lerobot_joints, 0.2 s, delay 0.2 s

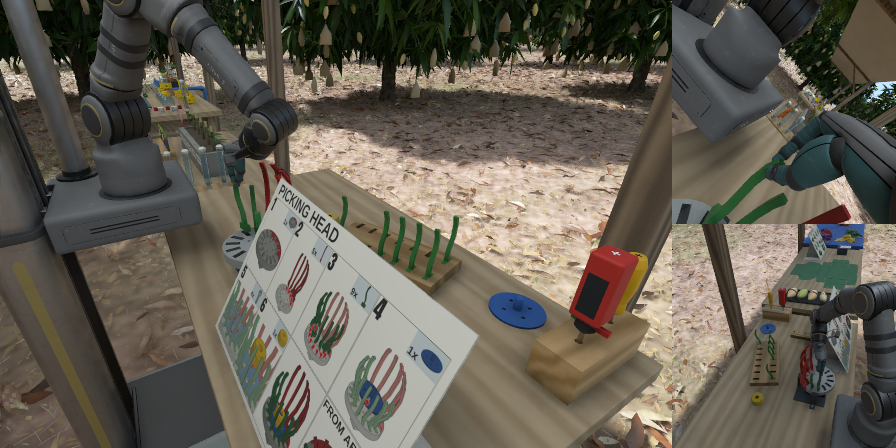R joints 60 26 8 111 20 94 -159, 248 -149 205, -6 31 -95, -17 93 32, 0, tips 13 31 105, 13 46 106, 5 37 54. Torso joints 591. Base. Camera 72 -899 479, 44 77 -46, 87 -49 0
{"j1.pos": 59.9, "j2.pos": 25.9, "j3.pos": 8.1, "j4.pos": 111.2, "j5.pos": 19.7, "j6.pos": 94.1, "j7.pos": -158.9, "grip.pos": 0, "thumb_x.pos": 12.7, "thumb_y.pos": 30.7, "thumb_z.pos": 104.7, "index_x.pos": 13.5, "index_y.pos": 46.4, "index_z.pos": 105.8, "middle_x.pos": 5.4, "middle_y.pos": 37.4, "middle_z.pos": 54.2, "t1.pos": 591.3, "forward.pos": 0.0, "left.pos": 0.0, "turn_left.pos": 0.0}

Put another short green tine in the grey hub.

{"j1.pos": 59.9, "j2.pos": 26.6, "j3.pos": 8.0, "j4.pos": 111.3, "j5.pos": 20.1, "j6.pos": 93.1, "j7.pos": -158.8, "grip.pos": 0, "thumb_x.pos": 13.8, "thumb_y.pos": 39.8, "thumb_z.pos": 101.7, "index_x.pos": 14.6, "index_y.pos": 38.1, "index_z.pos": 102.4, "middle_x.pos": 5.4, "middle_y.pos": 37.3, "middle_z.pos": 54.0, "t1.pos": 591.3, "forward.pos": -0.1, "left.pos": 0.2, "turn_left.pos": 0.0}
